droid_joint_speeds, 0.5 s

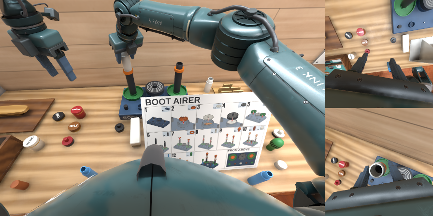R joints 99 -9 -97 44 -87 63 20, 632 121 257, 40 28 -87, 57 -82 -1, 52. L joints 113 54 -98 97 -75 100 21, 459 282 301, 0 1 -100, -38 -93 0, 62. Torso joints 386. Base. Head -3 49. Camera 107 -5 530, 65 -4 -76, -6 -100 0

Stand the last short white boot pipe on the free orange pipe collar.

[0.19, -0.02, 0.11, -0.10, 0.10, 0.20, -0.09, 0.53, 0.00, 0.00, 0.00, 0.00, 0.00, 0.00, 0.00, 0.43, 0.000, 0.000, 0.000, 0.000, 0.00, 0.00]
